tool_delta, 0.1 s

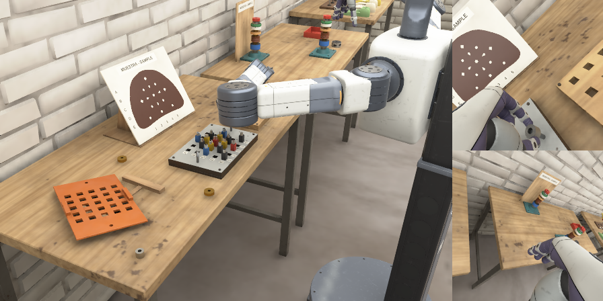R 450 398 1716, 0 100 0, -40 0 92, 96, tips 15 -12 123, 21 106 124, 4 106 125, -13 107 122, -28 104 102. L 19 657 1383, -2 100 3, 80 3 -60, 6, tips 15 -32 124, 15 -61 125, 7 -45 63, -10 -42 56, -22 -42 51. Base. Camera 726, 0 49 87, 100 0 0

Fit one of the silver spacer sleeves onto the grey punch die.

R500500500 L500500515500500500494t500490497i501509497m500500500r500500501l500500500
